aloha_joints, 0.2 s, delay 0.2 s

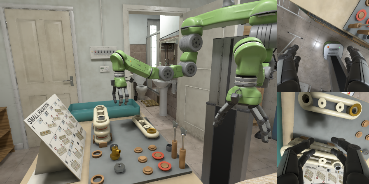R joints 19 9 63 44 114 154 14, 539 -358 202, 0 0 -100, 14 99 0, 44, tips 18 -30 147, 18 30 147, -18 30 147, -18 -30 146. L joints 8 -27 94 49 68 -157 150, 457 250 213, 0 0 -100, 0 -100 0, 126, tips 18 74 147, 18 -74 147, -18 -74 147, -18 74 147. Torso joints 835. Base. Camera 1044 424 458, -62 -75 -21, -77 64 -2
[0.147, -0.465, 1.639, 0.855, 1.188, -2.744, 2.610, 1.00, 0.018, 0.074, 0.147, 0.018, -0.074, 0.147, -0.018, -0.074, 0.147, -0.018, 0.074, 0.147, 0.324, 0.148, 1.096, 0.768, 1.995, 2.693, 0.244, 0.35, 0.018, -0.030, 0.147, 0.018, 0.030, 0.147, -0.018, 0.030, 0.147, -0.018, -0.030, 0.146, 0.835, 0.000, 0.000, 0.000]

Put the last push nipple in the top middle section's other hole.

[0.143, -0.486, 1.654, 0.863, 1.190, -2.747, 2.617, 1.00, 0.018, 0.074, 0.147, 0.018, -0.074, 0.147, -0.018, -0.074, 0.147, -0.018, 0.074, 0.147, 0.331, 0.135, 1.110, 0.770, 1.993, 2.698, 0.234, 0.35, 0.018, -0.030, 0.147, 0.018, 0.030, 0.147, -0.018, 0.030, 0.146, -0.018, -0.031, 0.147, 0.835, 0.001, 0.001, 0.000]
